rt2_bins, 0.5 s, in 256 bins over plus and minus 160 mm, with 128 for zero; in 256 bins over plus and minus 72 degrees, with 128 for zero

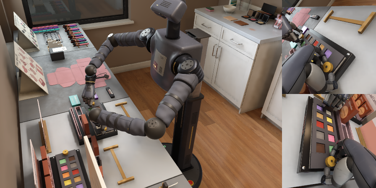R 470 -210 39, 0 -1 -100, 45 89 -1, 19, tips 17 23 107, 17 70 107, 7 44 68, -10 42 60, -22 40 54. L 472 45 39, 0 0 -100, 38 92 0, 18, tips 19 -23 107, 17 -70 107, 7 -43 68, -10 -40 59, -22 -41 54. Base. Camera 727 1104 1019, -34 -75 -56, -91 41 1

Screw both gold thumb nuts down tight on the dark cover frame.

0 128 129 129 128 128 175 203 128 128 127 127 128 128 128 127 132 129 126 131 128 128 131 128 129 128 128 128 175 205 127 128 128 128 128 128 128 127 131 128 128 131 129 129 132 128 128 128
